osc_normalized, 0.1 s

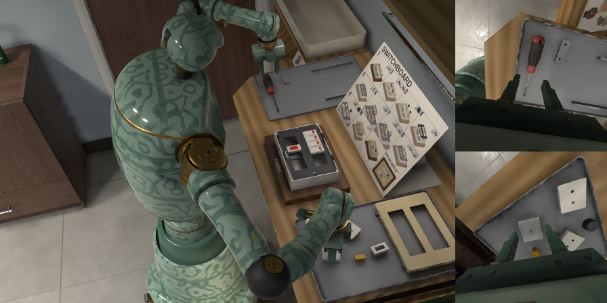R 382 -365 52, 0 1 -100, 34 94 1, 55. L 409 369 110, 0 0 -100, 100 -2 0, 44. Base. Camera 85 -1005 1242, 6 67 -74, 97 -21 -11

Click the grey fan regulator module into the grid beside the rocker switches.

[0.003, -0.002, -0.025, 0.000, 0.000, 0.000, 0.00, 0.000, 0.000, 0.000, 0.000, 0.000, 0.000, 0.20, 0.000, 0.000, 0.000]
